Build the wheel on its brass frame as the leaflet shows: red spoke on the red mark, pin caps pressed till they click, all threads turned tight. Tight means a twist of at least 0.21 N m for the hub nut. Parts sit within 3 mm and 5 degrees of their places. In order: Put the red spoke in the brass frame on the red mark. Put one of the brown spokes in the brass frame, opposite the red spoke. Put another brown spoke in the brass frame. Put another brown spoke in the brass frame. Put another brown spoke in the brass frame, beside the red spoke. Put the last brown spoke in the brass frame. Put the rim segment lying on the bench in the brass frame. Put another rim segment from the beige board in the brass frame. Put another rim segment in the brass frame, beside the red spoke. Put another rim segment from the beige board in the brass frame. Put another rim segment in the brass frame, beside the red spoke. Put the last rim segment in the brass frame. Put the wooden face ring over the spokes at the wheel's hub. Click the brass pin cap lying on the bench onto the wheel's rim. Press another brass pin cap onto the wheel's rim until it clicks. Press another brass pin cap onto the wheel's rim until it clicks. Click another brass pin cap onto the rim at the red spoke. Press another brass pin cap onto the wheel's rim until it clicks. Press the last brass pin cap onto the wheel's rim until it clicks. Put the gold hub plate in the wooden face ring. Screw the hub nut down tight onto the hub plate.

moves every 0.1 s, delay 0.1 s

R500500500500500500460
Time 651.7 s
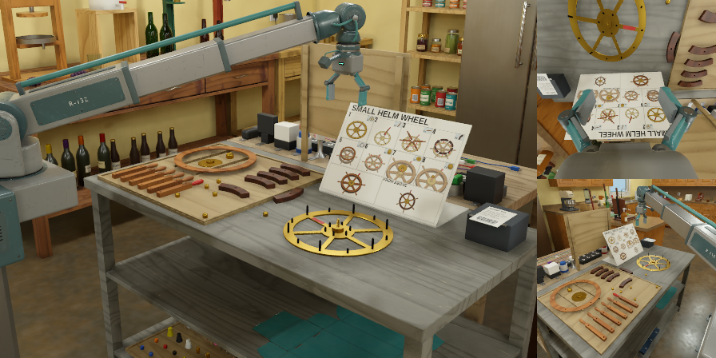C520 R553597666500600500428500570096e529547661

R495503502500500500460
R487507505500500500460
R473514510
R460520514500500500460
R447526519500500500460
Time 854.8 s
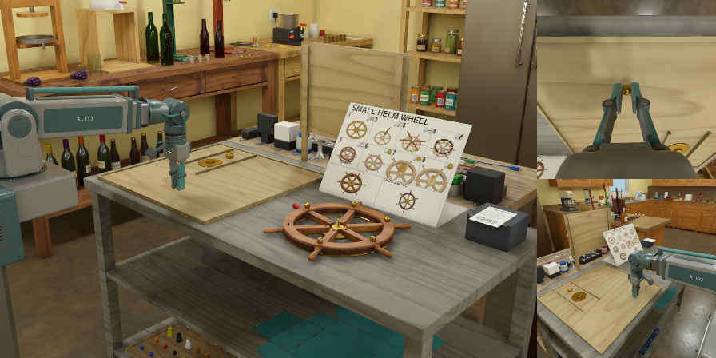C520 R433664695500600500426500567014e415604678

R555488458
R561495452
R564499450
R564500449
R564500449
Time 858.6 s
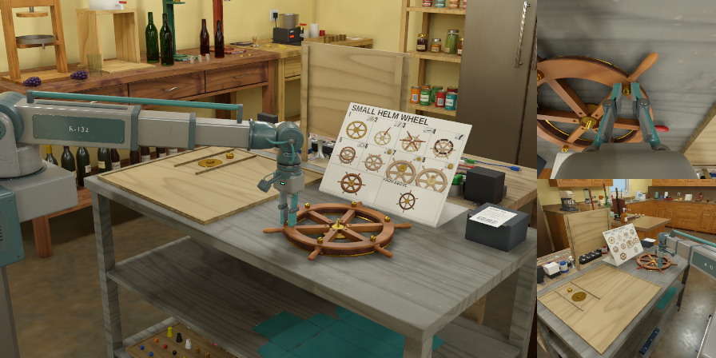C520 R513669633500600500426500567014e488610631

hold
R500498500500500500513
hold
hold
hold
R500499501500500500519
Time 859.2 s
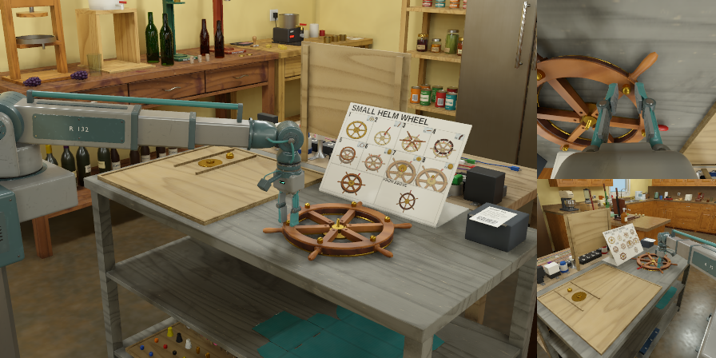C520 R513669633500600500426500567027e488610631

R498491503
R496483509
R489480525
R482482542
R474488559
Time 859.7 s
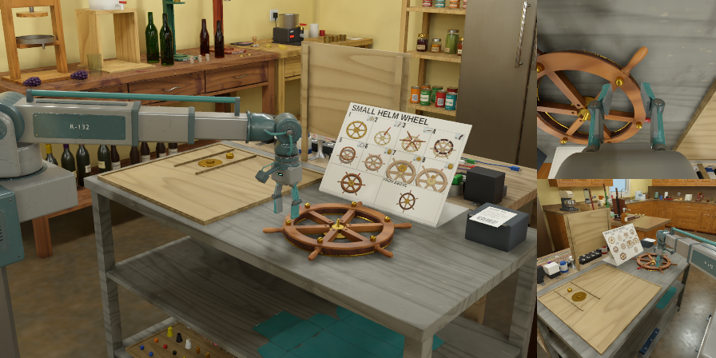C520 R510663640500600500426500567046e485605637

R470493569
R467497575
R466499578
R466500578
R466500578
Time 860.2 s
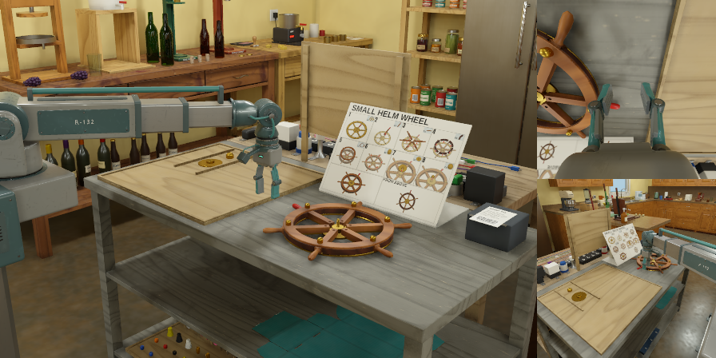C520 R498661668500600500426500567046e475603658

R467500578
R467500578
R467500578
R466500578
R466500578
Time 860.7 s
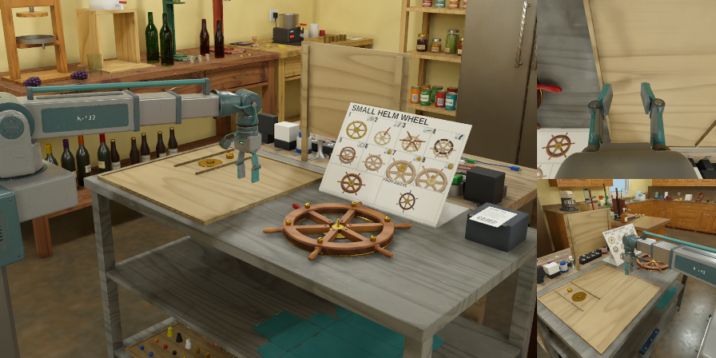C520 R483661702500600500426501567046e462603686

R466500578
R466500577
R466500577
R467500578
R467500578
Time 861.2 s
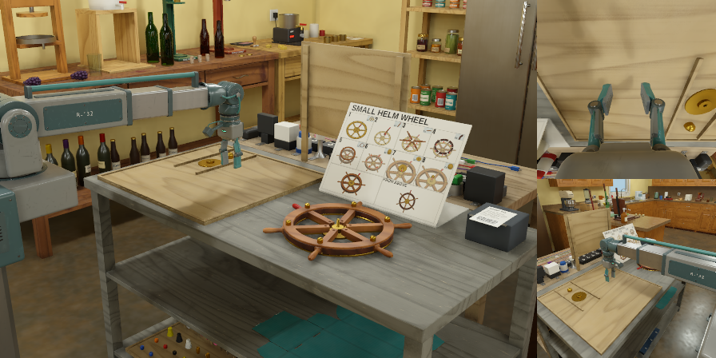C520 R468661735500600500426501567046e450603715

R467500577
R468501574
R471502565
R476503556
R480506545
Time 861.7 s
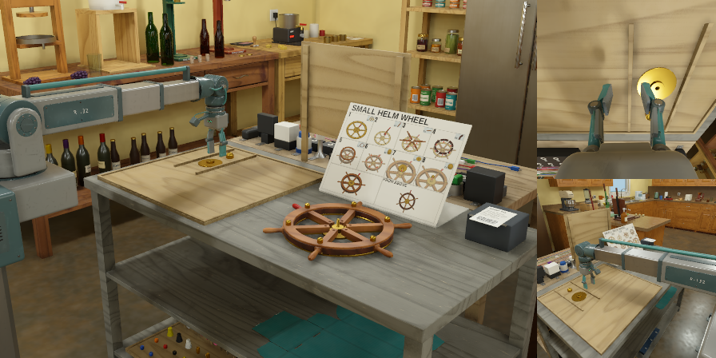C520 R454661766500600500426501567046e440603744

R484509537
R488515528
R492518520
R495517511
R497512505
